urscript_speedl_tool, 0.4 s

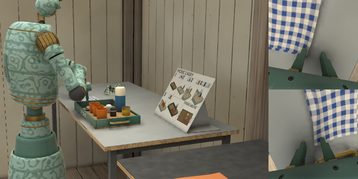R -318 530 2334, 10 98 16, 92 -15 36, 35. L -412 530 2562, 19 98 -7, -91 14 -40, 35. Base. Camera 556, 0 19 98, 100 0 0

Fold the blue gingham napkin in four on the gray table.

speedl(in_tool([0.004, 0.000, -0.045, 0.25, 0.01, -0.01]), a=5) # right
rq_move(174) # right
speedl(in_tool([0.007, 0.000, -0.047, -0.26, 0.00, 0.00]), a=5) # left
rq_move(173) # left
set_base([0.000, 0.000, 0.000])
